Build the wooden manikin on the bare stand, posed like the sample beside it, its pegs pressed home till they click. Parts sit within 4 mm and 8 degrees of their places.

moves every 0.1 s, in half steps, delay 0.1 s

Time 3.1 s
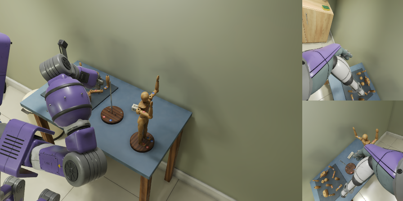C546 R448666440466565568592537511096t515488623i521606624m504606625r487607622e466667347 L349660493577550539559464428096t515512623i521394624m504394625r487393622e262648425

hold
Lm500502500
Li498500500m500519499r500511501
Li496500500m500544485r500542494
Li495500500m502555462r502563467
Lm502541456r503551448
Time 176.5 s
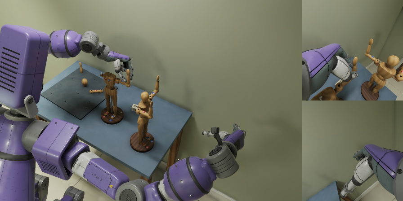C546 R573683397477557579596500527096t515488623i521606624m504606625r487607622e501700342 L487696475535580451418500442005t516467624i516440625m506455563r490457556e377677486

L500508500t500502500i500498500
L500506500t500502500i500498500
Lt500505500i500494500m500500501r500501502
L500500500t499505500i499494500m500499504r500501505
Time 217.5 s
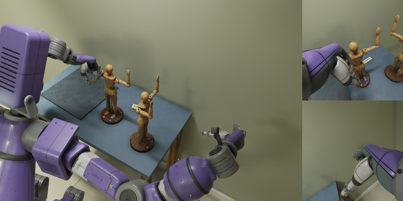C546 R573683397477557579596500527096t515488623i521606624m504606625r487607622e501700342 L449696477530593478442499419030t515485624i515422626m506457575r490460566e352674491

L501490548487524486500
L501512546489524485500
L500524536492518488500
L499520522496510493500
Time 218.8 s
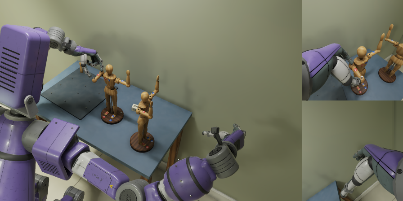C546 R573683397477557579596500527096t515488623i521606624m504606625r487607622e501700342 L450699487535587464428500431031t515485624i515422626m506457575r490460566e345686495

L498514501
L500518500
L500524500
L500526500i498499500
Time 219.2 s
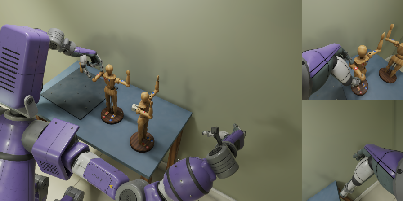C546 R573683397477557579596500527096t515488623i521606624m504606625r487607622e501700342 L449700487536586464428502431031t515485624i516422625m506457575r490460566e344687496

L500526500
hold
Li497499500
Li496499500
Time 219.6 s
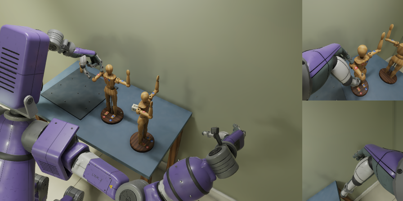C546 R573683397477557579596500527096t515488623i521606624m504606625r487607622e501700342 L449700487537586465428503431031t515485624i517422625m506457575r490460566e343688496

L502520499
L502504499i496499501
L499488504i496499501
L486484520i496499500
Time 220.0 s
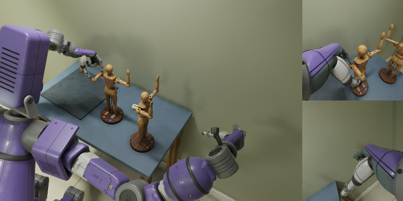C546 R573683397477557579596500527096t515488623i521606624m504606625r487607622e501700342 L449700487536586465428502431031t515485624i516422625m506457575r490460566e344688496

L469488538499498503500t500497500i499503500
L454506558499494503500t500495500i502508500
L450524572501492504500t500495500e451516500
L452540577504490505500t499495500i501506500
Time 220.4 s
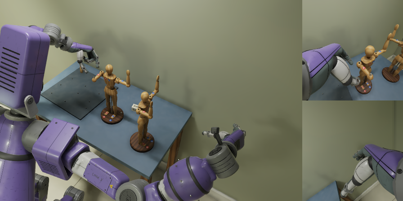C546 R573683397477557579596500527096t515488623i521606624m504606625r487607622e501700342 L443698494535587464429500430027t515483625i514425626m507457574r490460566e340689496

L455550581504486505500t499496500
L458556582502486506500t500496500
L457556580504486505500i500504499
L457556580504486507500t500498500i500501500
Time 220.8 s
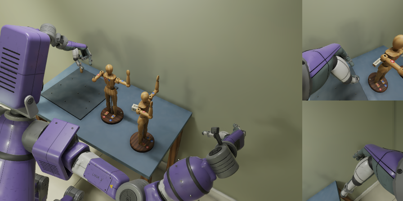C546 R573683397477557579596500527096t515488623i521606624m504606625r487607622e501700342 L433708511535588469435499424019t515478625i515430626m507457574r490460566e331694495

L459554577504486507500
L459554579504486505500t500499500i500499500e480518496
L459556579504486505500e484516497
L459554579504486505500e489518498
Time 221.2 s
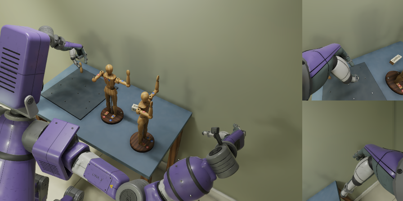C546 R573683397477557579596500527096t515488623i521606624m504606625r487607622e501700342 L423722530534591476444498417017t515476625i515431626m506457574r490460566e325700494

L459556579504486505500e494522500
L457556580504486505500e496520499
L457556580504486505500
L459552579506486504500
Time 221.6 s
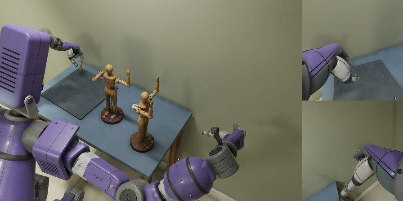C546 R573683397477557579596500527096t515488623i521606624m504606625r487607622e501700342 L415732545533592480452498412017t515476625i515431625m506457575r490460566e324703494

L459556579504486505500
L459556579504484505500
L460556577504486505500
L467552564504488505500
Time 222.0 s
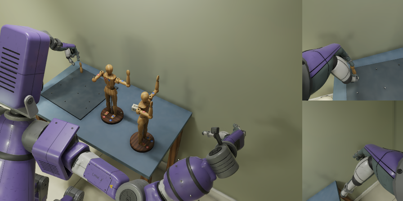C546 R573683397477557579596500527096t515488623i521606624m504606625r487607622e501700342 L406744562531594485461499408017t515476625i515431625m506457575r490460566e327708495

L474552549504490505500
L486550528
L495548510
L501528502
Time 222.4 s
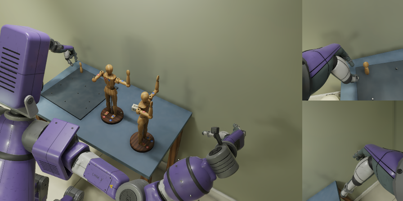C546 R573683397477557579596500527096t515488623i521606624m504606625r487607622e501700342 L400755573529595489467499405017t515476625i515431625m506457575r490460566e332712496

L502510499
hold
hold
L511506496
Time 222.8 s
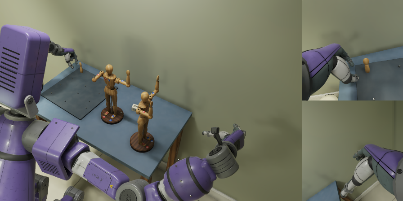C546 R573683397477557579596500527096t515488623i521606624m504606625r487607622e501700342 L400759573529595490468500405017t515476625i515431625m506457575r490460566e332714495

L525514492e509498501
L534518488
L536518488t500497500i500503500
L532518487t500494500i500505500
